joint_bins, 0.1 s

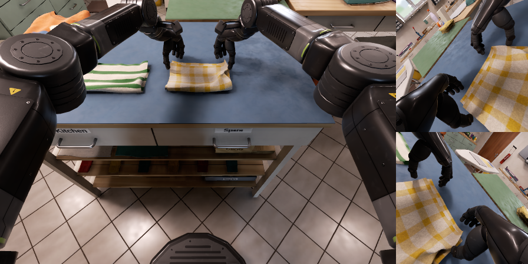R joints 96 10 -94 33 96 -52 -5, 738 -97 891, -2 -1 -100, 89 45 -2, 62, tips 15 8 124, 21 85 125, 4 85 125, -12 85 122, -28 88 110. L joints 99 6 -107 28 113 -49 -12, 741 87 890, -2 0 -100, -87 49 2, 62, tips 15 -8 124, 21 -85 125, 4 -85 125, -13 -86 122, -27 -88 109. Torso joints 228. Base. Head 0 49. Camera 124 0 1304, 58 0 -82, 0 -100 0

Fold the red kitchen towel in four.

128 128 128 128 128 128 128 164 128 128 128 128 128 128 128 128 128 128 128 128 128 128 128 128 128 128 128 128 128 128 165 128 128 128 128 128 128 128 128 128 128 128 128 128 128 128 128 128 128 128 128 128
